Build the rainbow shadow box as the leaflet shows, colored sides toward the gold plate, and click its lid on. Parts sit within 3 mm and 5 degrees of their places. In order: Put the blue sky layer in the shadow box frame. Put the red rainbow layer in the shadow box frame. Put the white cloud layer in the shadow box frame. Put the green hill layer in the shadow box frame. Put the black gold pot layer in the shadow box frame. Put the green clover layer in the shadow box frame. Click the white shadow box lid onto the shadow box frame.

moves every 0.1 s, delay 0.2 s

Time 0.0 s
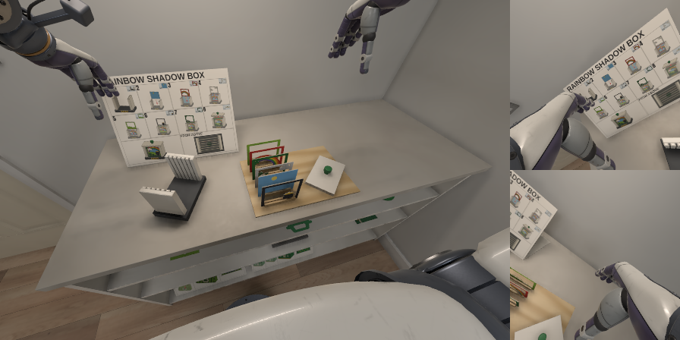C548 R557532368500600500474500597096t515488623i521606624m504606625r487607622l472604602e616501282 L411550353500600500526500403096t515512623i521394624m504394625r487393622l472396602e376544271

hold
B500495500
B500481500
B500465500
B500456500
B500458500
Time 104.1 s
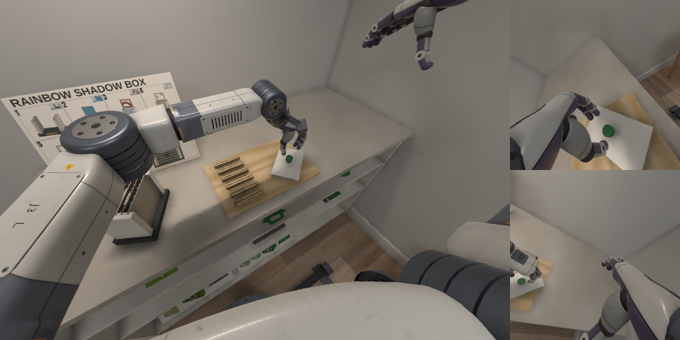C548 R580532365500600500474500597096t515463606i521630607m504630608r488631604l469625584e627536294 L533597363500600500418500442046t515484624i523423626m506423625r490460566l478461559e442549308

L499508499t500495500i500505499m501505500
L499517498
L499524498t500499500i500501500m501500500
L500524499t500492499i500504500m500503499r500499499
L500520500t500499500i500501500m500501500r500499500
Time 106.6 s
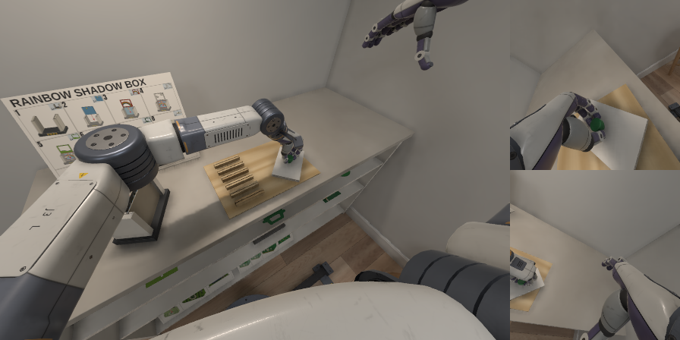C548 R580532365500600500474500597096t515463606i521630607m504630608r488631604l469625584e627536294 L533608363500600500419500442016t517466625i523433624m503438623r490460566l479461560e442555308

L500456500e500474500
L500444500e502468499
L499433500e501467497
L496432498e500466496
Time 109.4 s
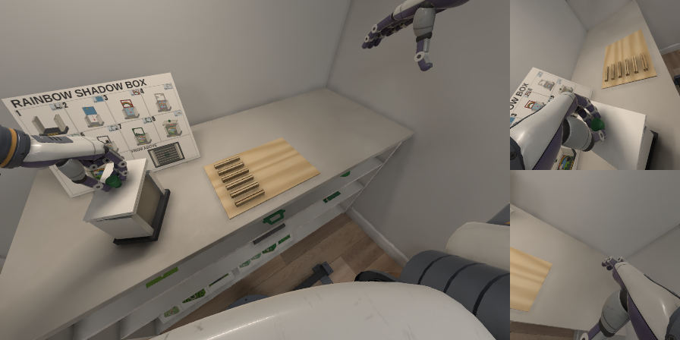C548 R580532365500600500474500597096t515463606i521630607m504630608r488631604l469625584e627537294 L421576311500600500448500414015t519466625i523432624m503440622r490460566l479461560e361547227

hold
L500500501497503500500
L499501502494506500500
L499503503493507501500
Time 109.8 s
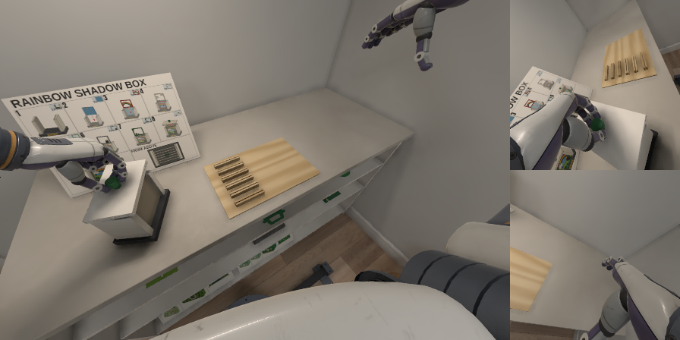C548 R580532365500600500474500597096t515463606i521630607m504630608r488631604l469625584e627537294 L421576311500600500448500414015t519466625i523432624m503440622r490460566l479461560e361547226

L499505502494506501500
L500506501
L500507500
L500507500
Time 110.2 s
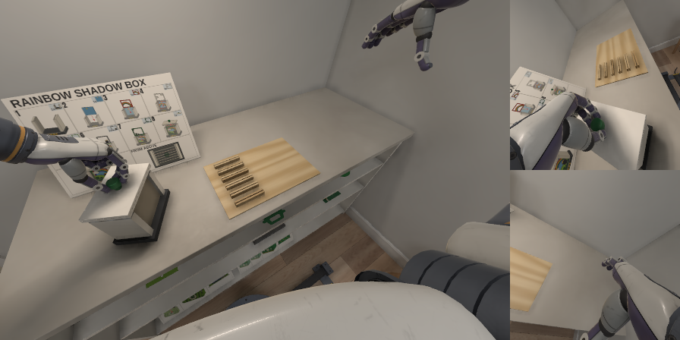C548 R580532365500600500474500597096t515463606i521630607m504630608r488631604l469625584e627537294 L420578311499600491441492420015t519466625i523432624m503440622r490460566l479461560e361547231

L500508500
L500508500
L500509500
L500509499
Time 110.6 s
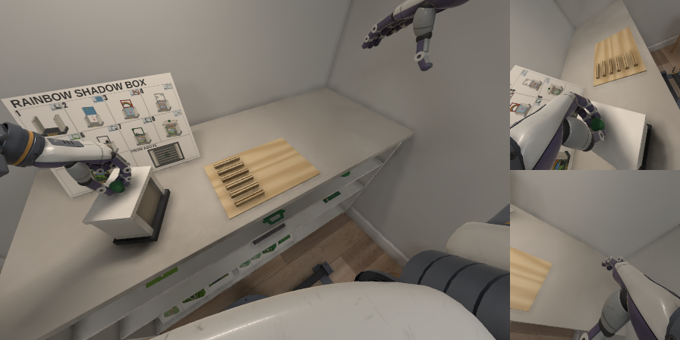C548 R580532365500600500474500597096t515463606i521630607m504630608r488631604l469625584e627537294 L421581312499600492441492420015t519466625i523432624m503440622r490460566l479461560e361547231

L500510499
L500511500
L500509500
L500504500
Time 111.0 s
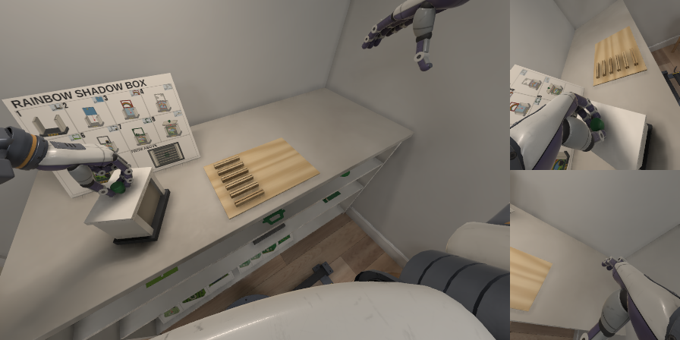C548 R580532365500600500474500597096t515463606i521630607m504630608r488631604l469625584e627537294 L420582312499600493441493419015t518467625i523433624m503441621r490460566l479461560e361548230

L500499499
L501495499
L501492499
L501492500
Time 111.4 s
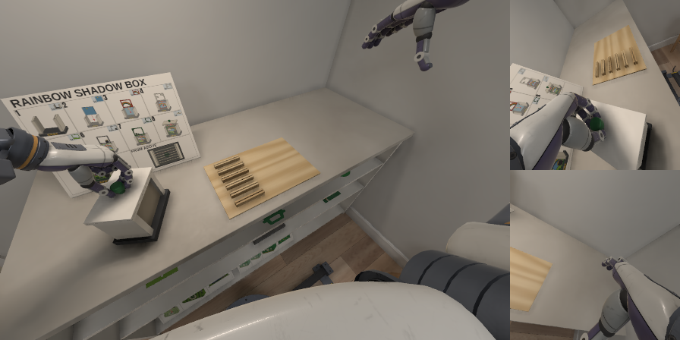C548 R580532365500600500474500597096t515463606i521630607m504630608r488631604l469625584e628537293 L420582311498600491441492420014t518466625i523433624m503442620r490460566l479461560e361548230

L501493500
hold
hold
hold
